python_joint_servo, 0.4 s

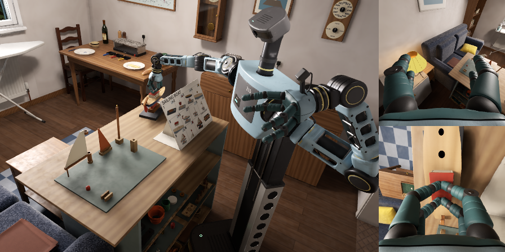R joints 34 73 -32 43 -101 77 -2, 379 -698 161, 7 -5 -100, -82 57 -9, 0, tips 18 -5 130, 19 4 129, -19 3 129, -19 -6 130. L joints 116 127 -51 134 -65 72 -79, 301 414 616, 94 -10 -32, -9 -100 3, 112, tips 19 66 131, 19 -66 131, -19 -66 131, -19 66 131. Torso joints 900. Base. Camera 620 893 924, -26 -80 -54, -96 25 8
right.servo_j([0.597, 1.276, -0.566, 0.756, -1.771, 1.351, -0.033])
right.gripper.move(0.000)
right.move_thumb(0.018, -0.005, 0.130)
right.move_index(0.019, 0.004, 0.129)
right.move_middle(-0.019, 0.003, 0.129)
right.move_ring(-0.019, -0.006, 0.130)
left.servo_j([2.031, 2.221, -0.888, 2.342, -1.137, 1.262, -1.379])
left.gripper.move(0.112)
left.move_thumb(0.019, 0.066, 0.131)
left.move_index(0.019, -0.066, 0.131)
left.move_middle(-0.019, -0.066, 0.131)
left.move_ring(-0.019, 0.066, 0.131)
torso.move(0.900)
base.move(0.000, 0.000, 0.000)

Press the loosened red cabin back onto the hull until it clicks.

right.servo_j([0.590, 1.288, -0.568, 0.780, -1.764, 1.368, -0.027])
right.move_thumb(0.018, 0.022, 0.111)
right.move_index(0.019, -0.033, 0.098)
right.move_middle(-0.019, -0.032, 0.099)
right.move_ring(-0.019, 0.034, 0.097)
left.servo_j([2.027, 2.214, -0.882, 2.337, -1.138, 1.265, -1.376])
torso.move(0.899)
